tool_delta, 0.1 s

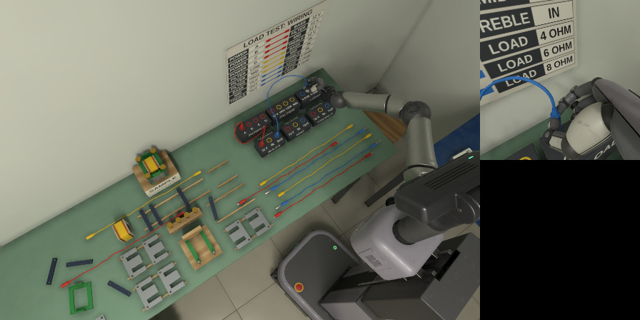R 292 1213 876, -77 59 22, 32 6 95, 2, tips 15 28 91, 16 48 93, 5 38 52, -8 36 47. Base. Camera 1329, 1 92 40, 100 -1 0

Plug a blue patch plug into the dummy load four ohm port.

R500500500499500499498t500509496i501491494m500500500r500500500 B500500500
